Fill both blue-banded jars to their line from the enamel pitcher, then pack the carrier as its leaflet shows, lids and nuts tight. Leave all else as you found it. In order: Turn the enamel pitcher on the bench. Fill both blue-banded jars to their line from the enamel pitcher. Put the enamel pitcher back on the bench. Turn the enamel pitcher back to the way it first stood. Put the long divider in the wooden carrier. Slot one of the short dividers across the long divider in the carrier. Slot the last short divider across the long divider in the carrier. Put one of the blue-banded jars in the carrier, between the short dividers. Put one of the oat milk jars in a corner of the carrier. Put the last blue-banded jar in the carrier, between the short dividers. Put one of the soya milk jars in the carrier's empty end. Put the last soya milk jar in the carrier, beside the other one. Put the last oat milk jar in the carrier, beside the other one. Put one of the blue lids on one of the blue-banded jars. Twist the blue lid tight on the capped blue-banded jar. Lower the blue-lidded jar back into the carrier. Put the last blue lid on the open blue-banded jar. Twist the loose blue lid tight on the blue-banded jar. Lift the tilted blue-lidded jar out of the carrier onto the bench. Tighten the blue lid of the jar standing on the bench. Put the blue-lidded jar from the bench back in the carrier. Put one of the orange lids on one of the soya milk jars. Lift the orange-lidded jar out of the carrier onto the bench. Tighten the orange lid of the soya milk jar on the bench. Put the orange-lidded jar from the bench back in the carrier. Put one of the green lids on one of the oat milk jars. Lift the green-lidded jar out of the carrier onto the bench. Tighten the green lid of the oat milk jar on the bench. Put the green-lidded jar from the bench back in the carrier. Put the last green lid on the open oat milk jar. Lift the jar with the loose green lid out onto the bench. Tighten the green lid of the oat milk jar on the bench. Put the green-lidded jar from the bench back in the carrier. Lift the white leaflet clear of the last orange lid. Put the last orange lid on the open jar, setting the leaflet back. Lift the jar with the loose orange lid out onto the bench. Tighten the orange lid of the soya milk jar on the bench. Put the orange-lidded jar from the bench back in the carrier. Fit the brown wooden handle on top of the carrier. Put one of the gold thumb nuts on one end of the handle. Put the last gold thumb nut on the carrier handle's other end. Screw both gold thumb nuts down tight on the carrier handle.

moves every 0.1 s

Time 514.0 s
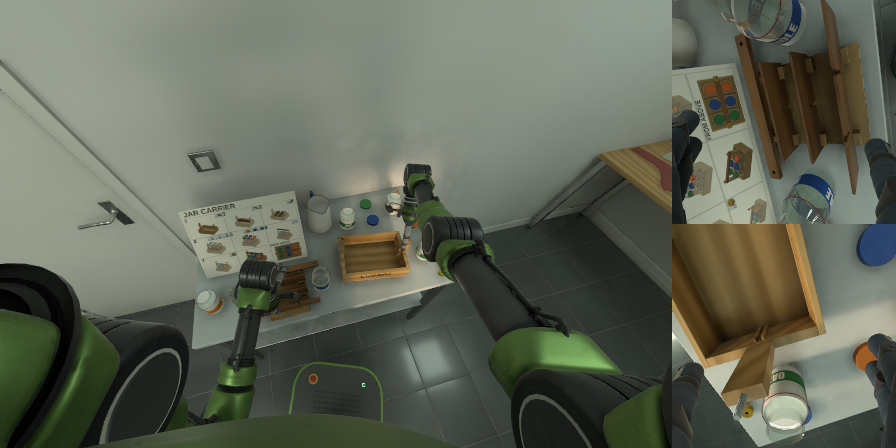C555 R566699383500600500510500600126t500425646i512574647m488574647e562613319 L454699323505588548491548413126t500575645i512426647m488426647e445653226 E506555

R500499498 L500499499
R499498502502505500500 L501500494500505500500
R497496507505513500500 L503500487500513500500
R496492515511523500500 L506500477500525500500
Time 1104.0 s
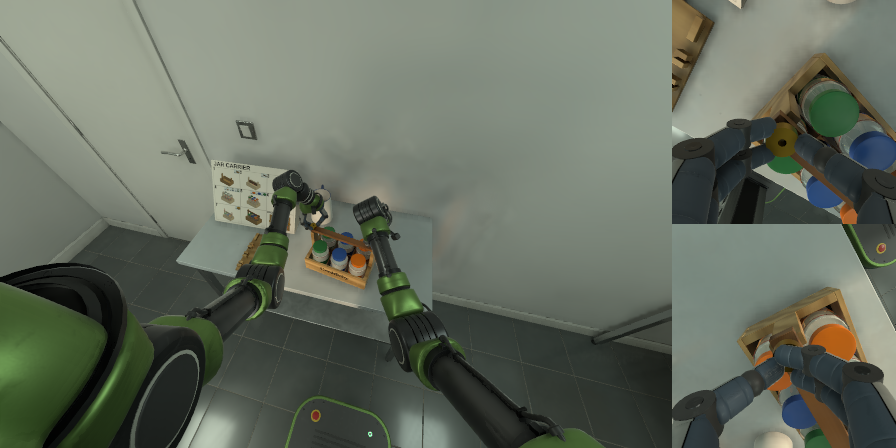C549 R537682386500600502429501430000t500491642i512502641m488512645e544636289 L479684410500600500597500523014t500517643i512485646m488487646e456634319 E515549

L500499500500516500500
Rt500513494i500498500m500487495
Rt500515492i500497499m500485494
Rt500516492i500496499
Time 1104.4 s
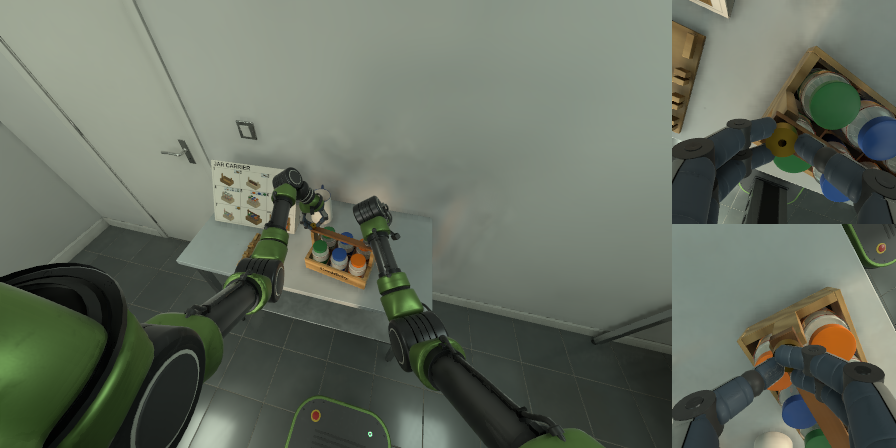C549 R537682386500600502429501430000t500492642i512502641m488512645e544636289 L479684410500600500599500510013t500517643i512486646m488487646e455632322 E515549

Rt500515492i500497499
Rt500513494i500500499m500487495 Lt500486494i500514495m500512495
Rt500501499i500510503m500497498 Lt500499500i500501500m500501500
Rt500487503i500520505m500509501 Lt500501500i500499500m500499500
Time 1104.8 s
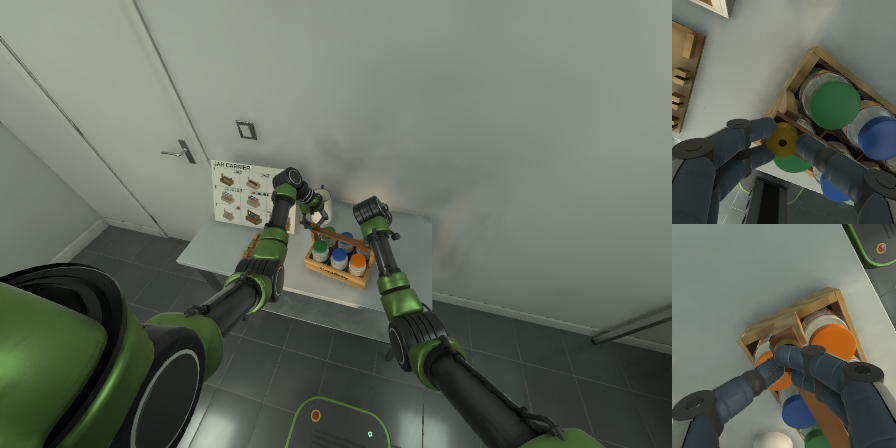C549 R537682386500600502429501430000t500491642i512503641m488512645e544636289 L479683410500600500600500510015t500518643i512485646m488486646e455632322 E515549

Rt500483504i500522506m500513502 L501499500t500502500i500497500m500497500
Rt500480504i500524506m500515502 Lt500503500i500497500m500496500
Rt500484503i500525506m500508501 Lt500506500i500492500m500491500
Rt500495500i500528507m500503500 Lt500507501m500491500
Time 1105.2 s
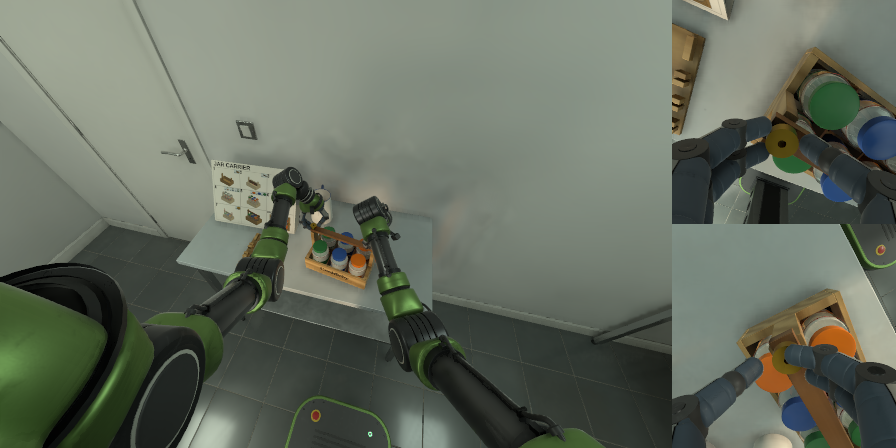C549 R537682386500600501429501429028t500473646i512510641m488525647e544636289 L479683410500600500600500509024t500522644i512481646m488481646e455632322 E515549

Rt500501500i500530508 Lt500504501m500492500
Ri500532508 Lt500501501m500497500
Ri500534508 Lt500500501
R499502494i500535508 L500494498m500501500
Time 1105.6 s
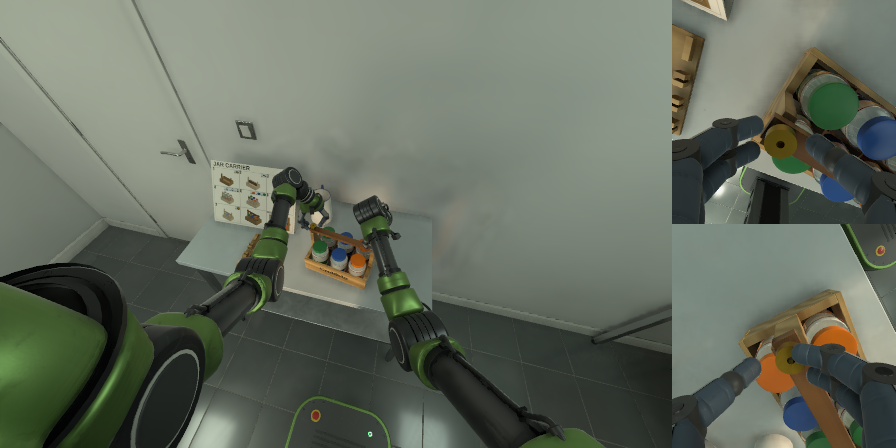C549 R537682386500600501429501429030t500473646i512515642m488525647e544636289 L479683410500600500600500509034t500526645i512475646m488474646e455632322 E515549

R499493494i500536507 L500484499
R499485495i500530505 L500476499
R501472499i500491499 L500471499
R501476498i500480498 L501476498
